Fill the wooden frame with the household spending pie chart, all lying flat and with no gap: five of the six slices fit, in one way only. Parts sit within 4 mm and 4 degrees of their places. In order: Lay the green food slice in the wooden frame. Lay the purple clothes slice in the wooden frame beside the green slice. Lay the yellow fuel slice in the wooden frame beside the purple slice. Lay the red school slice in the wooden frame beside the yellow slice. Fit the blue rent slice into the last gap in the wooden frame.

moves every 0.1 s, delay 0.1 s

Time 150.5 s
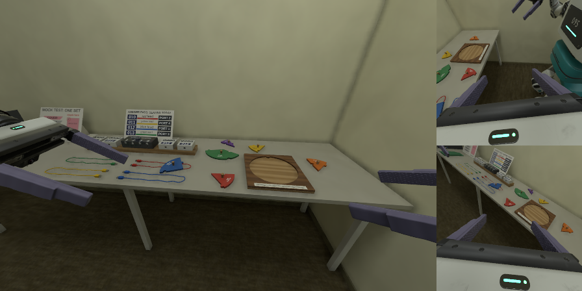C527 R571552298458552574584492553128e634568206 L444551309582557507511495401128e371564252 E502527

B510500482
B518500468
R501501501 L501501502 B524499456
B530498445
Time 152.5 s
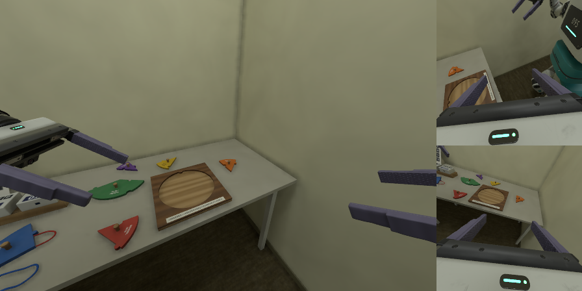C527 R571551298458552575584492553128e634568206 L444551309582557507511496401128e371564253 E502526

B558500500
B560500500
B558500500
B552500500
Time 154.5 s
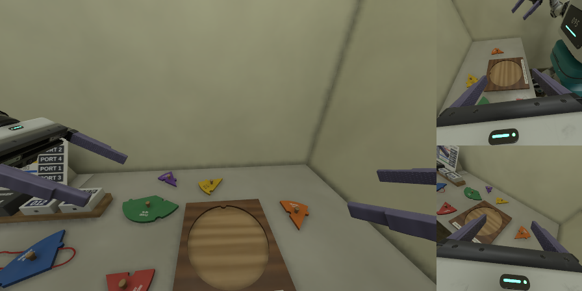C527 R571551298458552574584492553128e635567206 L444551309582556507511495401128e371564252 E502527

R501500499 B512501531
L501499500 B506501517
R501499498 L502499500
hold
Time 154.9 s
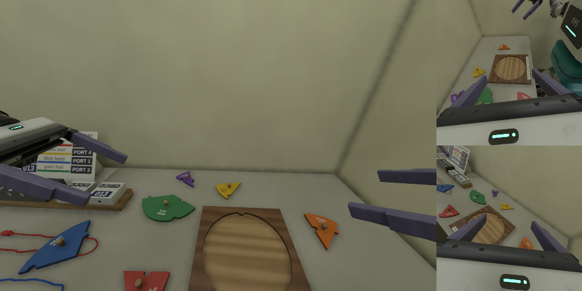C527 R571551298458552574584492553128e635568206 L444551309582556507511495401128e371564252 E502527

hold
hold
hold
E503507
E510529
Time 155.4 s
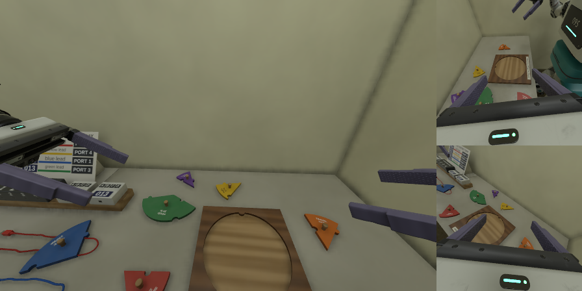C527 R571551298458552574584492553128e634568206 L444551309582557507511495401128e372564252 E502527

E521557
E528576
E527574
E519551
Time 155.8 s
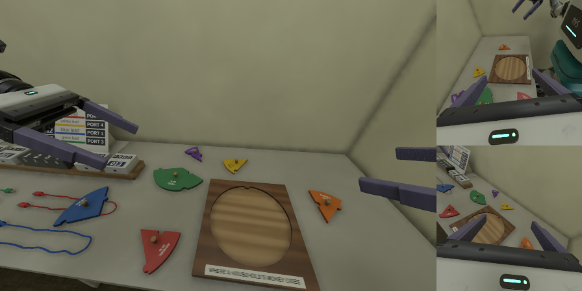C538 R576546294463552577588492547128e633563197 L450546314582557501504495400128e374559263 E506538

hold
hold
hold
hold
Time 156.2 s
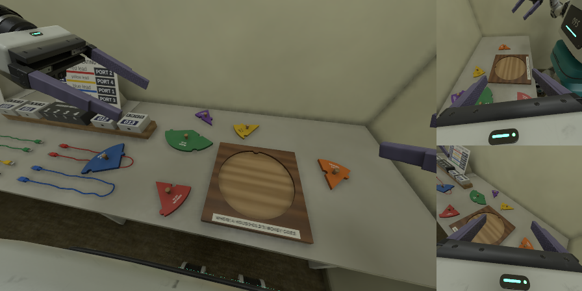C548 R581542291468552579590492542128e631558191 L456542319582557496498495400128e377554272 E510548

hold
hold
R509505514 L507503518499494501500
R519510529500500500492 L515507536498488502497
R525515537 L519509545497485502500
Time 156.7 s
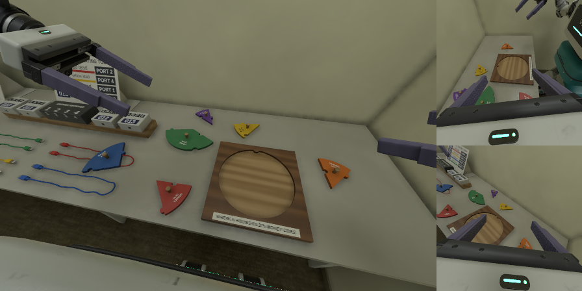C548 R584543295468552579590492542128e631558191 L459543325582557500504494400128e378554274 E510548

R528516539500500500483 L519510548497482502493
R528516540 L518510548498481503500
R528518541500501500492 L517510546498482503496
R529520540500503500500 L516511543498482502500
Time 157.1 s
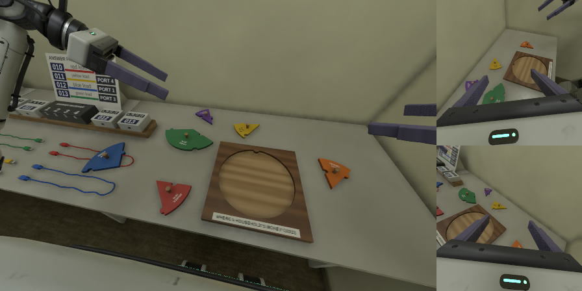C548 R595551313468552579590492542103e634550194 L467547345577561518530490405117e385554283 E510548

R529522538498505500491 L515511541498481502497
R529525536496507500500 L514511538497481502500
R528529534495509500492 L512512536497481502496
R526536528493512500500 L511513533498481502500
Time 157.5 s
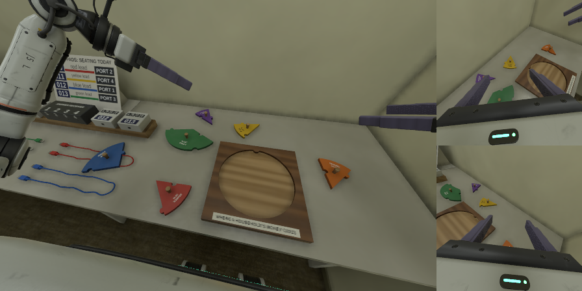C548 R608561329474556578593494536086e636536202 L473552363567565535555487417110e392554290 E510548

R522541519492514501491e499478524 L510513529498482502497
R513543502492515501500e500494511 L508514526498482502500
R504544485491515500491e500502502 L507514524498481502496
R495537473492513500500e501511491 L506514520497481502500
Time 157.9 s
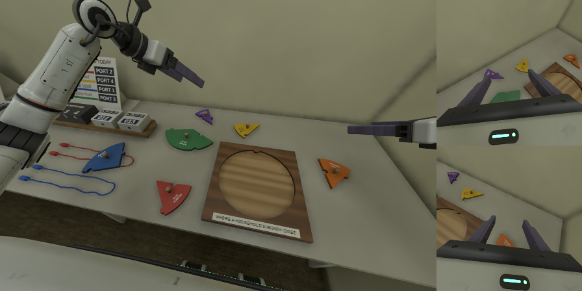C548 R615580334489566574599499516068e636527210 L478559375553569549576487436103e399554295 E510548

R489530468494511501492 L505515517497482502496
R489523470495508501500 L504514514498482502500
R490516477496505500500 L502516511498482502497
R494508488498503500500 L501517507497482501500
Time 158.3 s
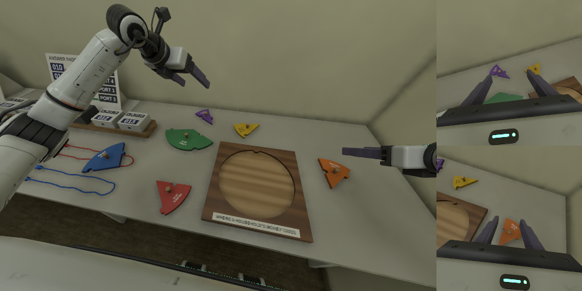C548 R611592321499572569600500502060e637534205 L480565383536573559591487461096e406554300 E510548

R498503496499501500500 L499517504497482501496
L498517500498483502500
R500500500 L497518496498483502497
L495519493497482501500
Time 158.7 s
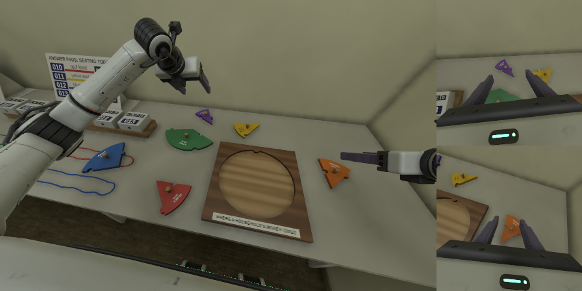C548 R610594319500573568600500500060e637536203 L479573384517576563598488488089e412555302 E510548

L494519492497482501496
L495519490497482502500
L494518489497482502497
L494518490498482502500e509496504
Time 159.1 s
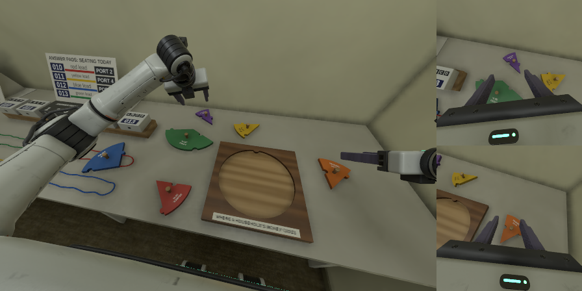C548 R610593319500573568600500500060e637536203 L477581380498579562598490516082e417558303 E510548

L494518490498482501496e506489505
L494517490498482501500e508486506
L494517491497482501496e511487506
L493517492497483501500e512487506
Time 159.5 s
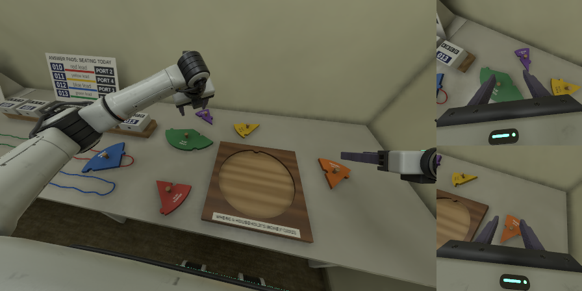C548 R610593319500573568600500500060e637536203 L474589375480580556590492543074e421554305 E510548

L494517491498483501497e512489505
L494517492498482501500e514488505
L494516492498482501496e516488505
L494515493498482501500e517490504
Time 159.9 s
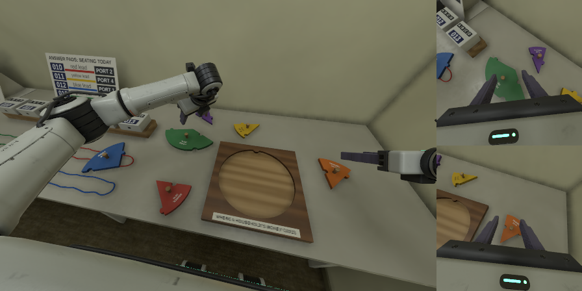C548 R610593319500573568600500500060e637536203 L471597372464581546575496566067e427549308 E510548

L494515494498482501497e519495503
L494515495498483501500e518497502
L495515496499484502496e519499501
L496511498499487502500e517500500
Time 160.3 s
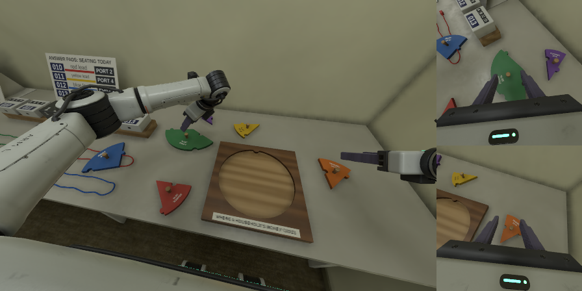C548 R610593319500573568600500500060e637535203 L468604369452581532554499584060e435546309 E510548

L497508499499490501500
L498504499
L499501499500499500500
hold
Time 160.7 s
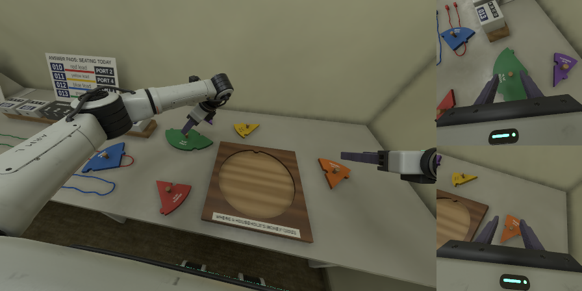C548 R610593319500573568600500500060e637536203 L467607369447581525543500590060e441547309 E510548

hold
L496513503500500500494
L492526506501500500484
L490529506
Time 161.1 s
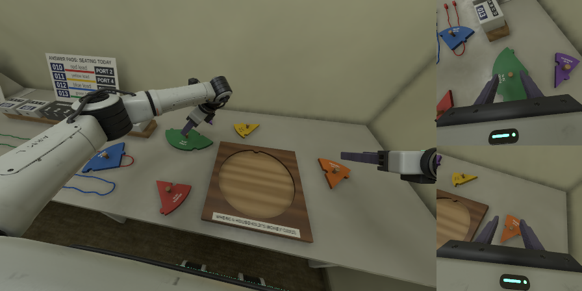C548 R610593319500573568600500500060e637536203 L466611370447581525543500590060e441548309 E510548

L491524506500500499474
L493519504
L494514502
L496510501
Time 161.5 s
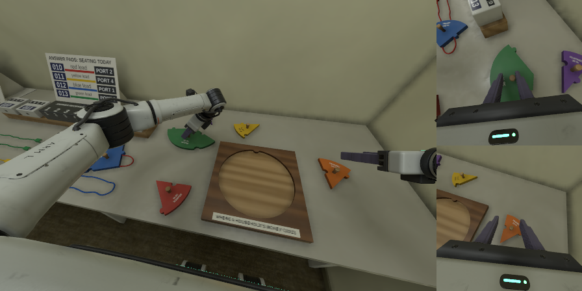C548 R610593319500573568600500500060e636536203 L462620372448581526543499590034e440552308 E510548

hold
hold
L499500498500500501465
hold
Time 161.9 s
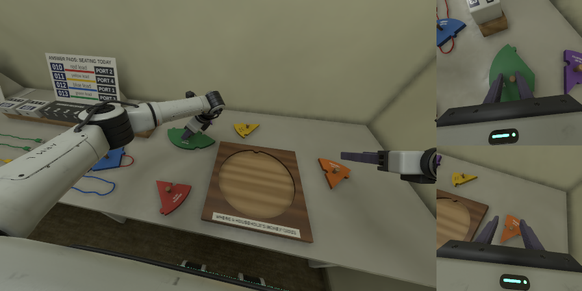C548 R610593319500573568600500500060e637536203 L462622372448581526543499590034e440553308 E510548

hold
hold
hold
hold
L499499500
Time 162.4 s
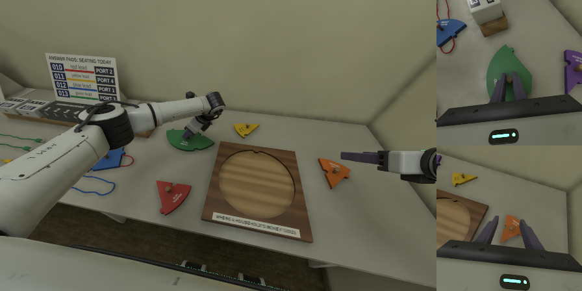C548 R610593319500573568600500500060e637536203 L462622372447581526543499590017e440554308 E510548

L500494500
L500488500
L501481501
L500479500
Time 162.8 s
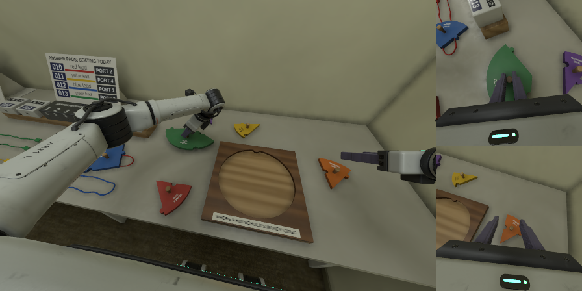C548 R610593319500573568600500500060e637536203 L462619372447581526543499590017e439552308 E510548

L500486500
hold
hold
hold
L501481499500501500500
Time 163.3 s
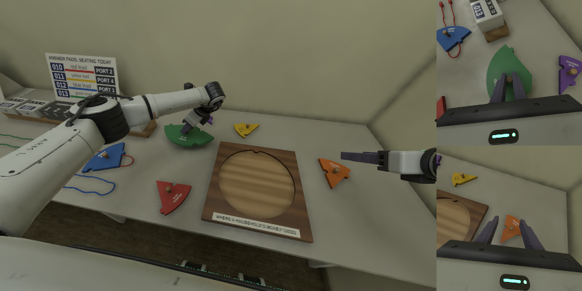C548 R610593319500573568600500500060e637536203 L462614372447581526543500590017e439550309 E510548

L503465499500503500500
L509471498500509500500
L514488495499515500500
L515496495499518500500
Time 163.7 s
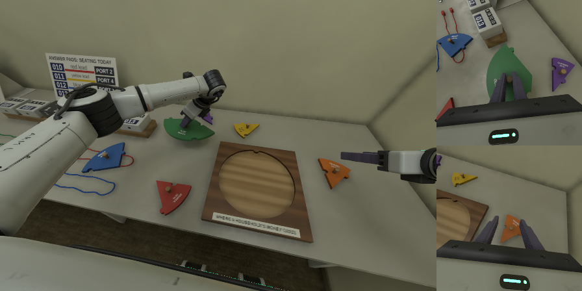C548 R610593319500573568600500500060e637536203 L464604372449581530549499587017e436545309 E510548

L516498495500518500500
L517498495500518500500
L517498495500518500500
L517498495500518500500
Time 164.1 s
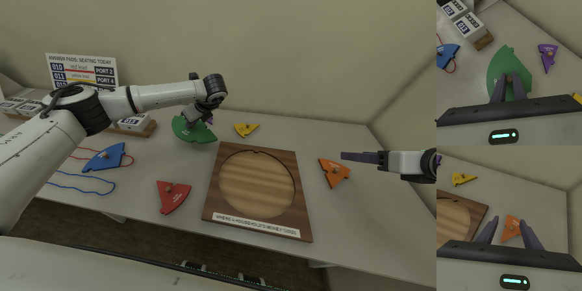C548 R610593319500573568600500500060e637536203 L471603369459581542572500569017e430544309 E510548

L517499494500518500500
L517499494499518500500
L517499494499518500500
L517498494500518500500
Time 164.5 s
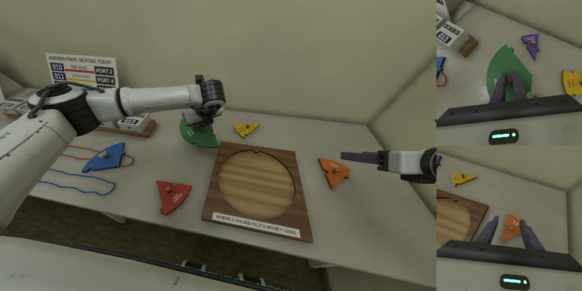C548 R610593319500573568600500500060e637536203 L479602367473581552589500546017e426543308 E510548

L518499494500518500500
L518499493500518500500
L518499493500519500500
L517499493500518500500
